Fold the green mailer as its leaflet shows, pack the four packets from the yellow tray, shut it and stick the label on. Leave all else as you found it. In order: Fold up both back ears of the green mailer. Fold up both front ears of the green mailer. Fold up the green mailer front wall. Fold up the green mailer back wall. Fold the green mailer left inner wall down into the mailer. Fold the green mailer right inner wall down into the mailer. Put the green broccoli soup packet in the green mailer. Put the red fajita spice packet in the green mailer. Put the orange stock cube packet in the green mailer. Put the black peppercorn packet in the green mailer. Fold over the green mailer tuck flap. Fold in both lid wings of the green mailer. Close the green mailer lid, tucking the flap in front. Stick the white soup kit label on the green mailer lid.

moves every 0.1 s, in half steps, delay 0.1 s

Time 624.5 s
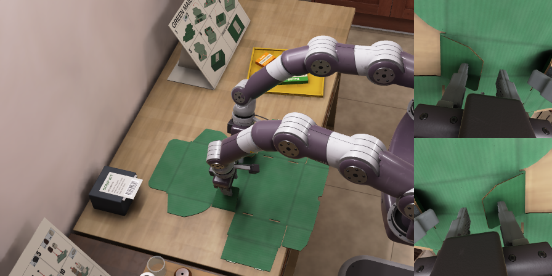C548 R503857549491596473533528590045e563760551 L494860521510596526532472591046e538758481

R507528493 L506526498
R503522498 L502522499
R501516502 L500516500
R501510502 L500512500
R503506501
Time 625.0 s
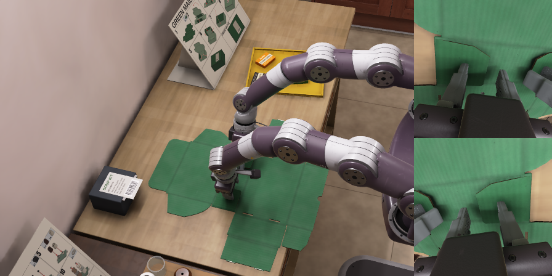C548 R504863548491596472533529590045e562765551 L495866521509596527532471590046e537764481

R503506501
hold
hold
R504480502 L501480497
R503454505 L501454494
R504428509 L501428490
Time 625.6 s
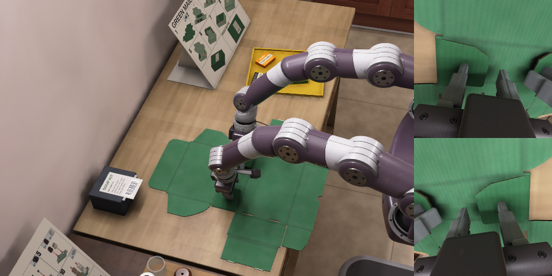C548 R504861548491596472533529590045e562765551 L495864521509596527532471590046e537764481

R506418513 L501418483
R509416521504500499500 L496416476497500502500
R517424529511498495500 L498424465489500502500
R553450540517498489500 L517450436479500502500
R590480546521498484500 L544480406474502500500
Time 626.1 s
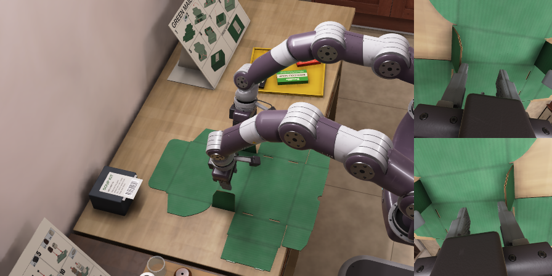C548 R507842554492597477532524592045e566749552 L494845514508597523532476592046e540747478

R615500544519498482500 L565502395474502498500
R623510534515498483500 L576514397475502495500
R624524521508498483500 L584528406483502492500
R621538509502498484500 L590538419489502491500
R621544502498498487500 L594544424492500488500
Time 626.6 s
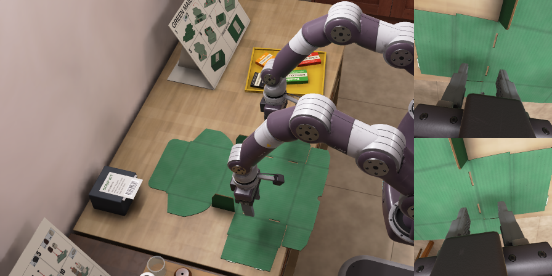C548 R536844562506599489533508594045e574735554 L512848490511599505533491594046e545734471

R619546498497498488500 L593548427494500487500
R608554496497500488500 L585556437495502489500
R594566493498500489500e501520512 L575566446496502491500e473536492
R562566493499500491500 L550564467496500493500
R533556495 L528556484497500495500
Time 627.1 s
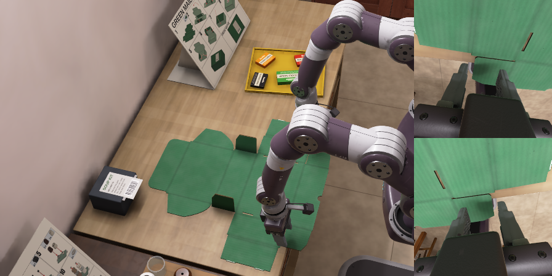C548 R563859561515598486534508594045e577738559 L533863473521598501533492594046e543738467

R512538497 L511538495
R506520498500500500500 L506520498
R503508498 L504508499
hold
hold
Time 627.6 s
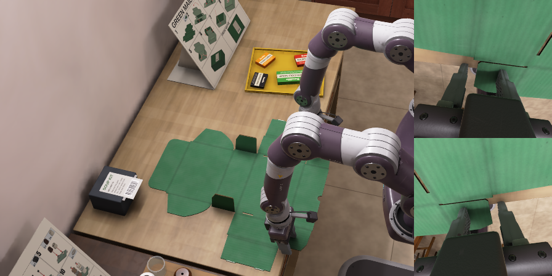C548 R566866561517598486534507594045e574745560 L535869473521598499533493594046e539744467

R496502491 L506504508
R492500481 L507502517
R493500478 L509502521
R493500483 L508500519
R497500488 L508500516
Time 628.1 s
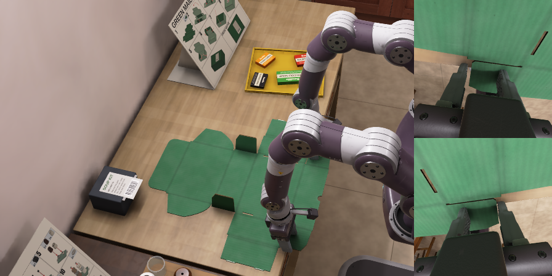C548 R564866558518598487534507594046e573745558 L536869475521598499533494594047e540744470

R498498489 L506500513
R498496489 L504498509
R499492491 L504494509
R499482491 L504484509
R498474489497498502507 L507474510504500499506
